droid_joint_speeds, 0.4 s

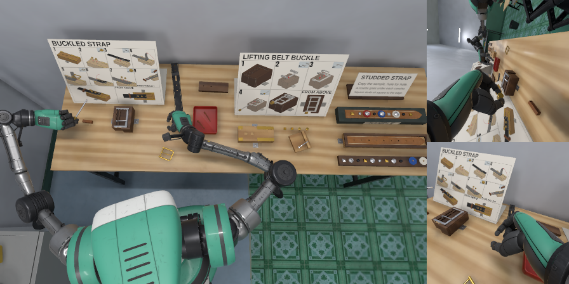R joints 83 60 -67 128 47 -60 87, 534 -76 96, 19 50 -84, 98 -10 16, 5, tips 15 32 125, 16 62 126, 7 43 75, -10 40 66, -22 39 59. L joints 77 48 -31 61 114 -102 -114, 601 300 132, 45 -43 -78, 51 84 -17, 3, tips 15 -34 123, 16 -60 124, 6 -45 62, -10 -43 56, -22 -42 51. Torso joints 168. Base. Camera 121 -187 1149, 28 -5 -96, -16 -99 1

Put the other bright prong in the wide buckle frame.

[-0.06, 0.89, 0.08, 0.11, 0.87, 0.59, -0.87, 0.94, 0.000, 0.000, 0.000, 0.000, 0.000, 0.000, 0.000, 0.000, 0.000, 0.000, 0.000, 0.000, 0.000, 0.000, 0.000, 0.00, 0.00, 0.00, 0.00, 0.00, 0.00, 0.00, 1.00, 0.000, 0.000, 0.000, 0.000, 0.000, 0.000, 0.000, 0.000, 0.000, 0.000, 0.000, 0.000, 0.000, 0.000, 0.000, -0.001, 0.000, 0.000, 0.000]
